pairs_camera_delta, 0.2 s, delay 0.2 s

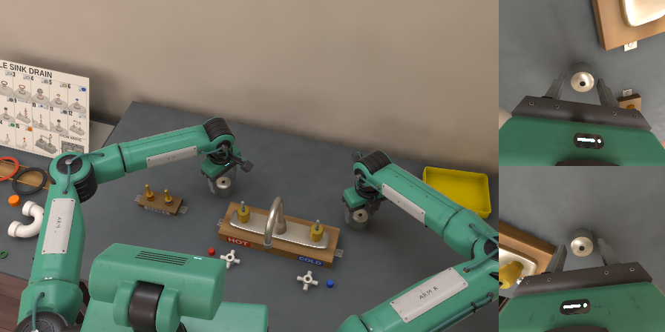R 303 133 1420, 2 61 79, 93 -31 21, 63. L -75 48 1510, 2 61 79, -72 56 -41, 62. Base. Camera 1260, -3 -62 -79

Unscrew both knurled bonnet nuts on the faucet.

R: position x=-13 y=-34 z=-55 rotation rx=+0.9 ry=+17.5 rz=+23.2 grip=-2 | L: position x=+2 y=-32 z=-57 rotation rx=-0.4 ry=-6.9 rz=-9.3 | base forward=+0 left=+0 turn_left=+0.0
